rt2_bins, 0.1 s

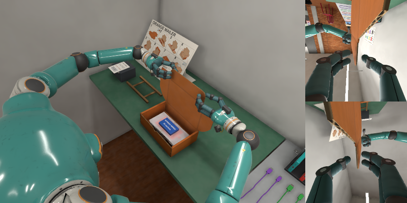R 623 -80 267, 14 99 0, -99 14 3, 26, tips 0 -22 146, 12 21 147, -12 21 147. L 621 119 271, 13 -99 0, 99 13 -1, 26, tips 0 22 146, 12 -21 147, -12 -21 147. Base. Camera 84 -443 840, 43 57 -70, 81 -59 2

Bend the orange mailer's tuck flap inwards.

0 128 128 128 128 128 128 222 128 130 128 128 126 128 128 126 128 128 128 128 128 128 128 221 128 126 128 128 130 128 128 130 128 128 128 128
